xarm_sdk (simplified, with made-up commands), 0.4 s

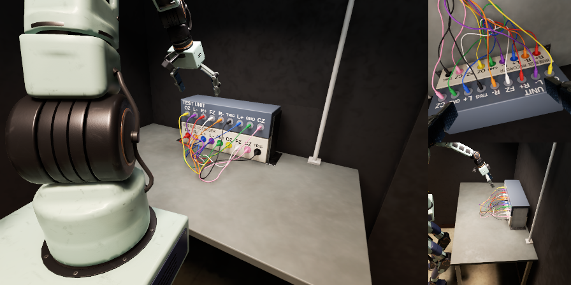R 610 80 299, 52 -9 -85, 16 99 -1, 138. Base. Camera -157 -224 444, 88 28 -39, 31 -95 3
arm.set_servo_cartesian([610.1, 79.8, 298.7, -179.5, 31.7, 171.3])
arm.set_gripper_position(850)
base.move(0.0, 0.0, 0.0)

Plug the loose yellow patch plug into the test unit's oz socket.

finish()
